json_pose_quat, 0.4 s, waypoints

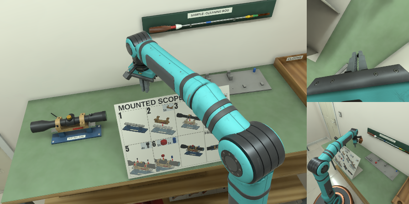R 667 244 1007, 0 -1 -100, 59 81 -1, 7. Base. Camera -147 281 1757, 70 -6 -72, -15 -99 -7
{"arm": {"position": [0.667, 0.244, 1.007], "rotation": [0.001, 0.309, 0.951, -0.003], "gripper": 0.007}, "base": [0.000, 0.000, 0.000]}

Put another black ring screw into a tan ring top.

{"arm": {"position": [0.619, 0.391, 1.067], "rotation": [-0.002, 0.153, 0.988, 0.000], "gripper": 0.000}}
